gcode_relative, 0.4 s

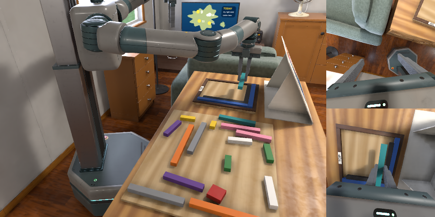R 739 -128 103, 0 0 -100, 90 -44 0, 21. L 433 361 293, 0 0 -100, 0 -100 0, 128. Base. Camera 276 -1203 595, 5 86 -51, 100 -7 -3

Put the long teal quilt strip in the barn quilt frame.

T1 G91 G1 X0.4 Y-0.3 Z-50.8 A-0.5 B0.0 C0.5 S18.1
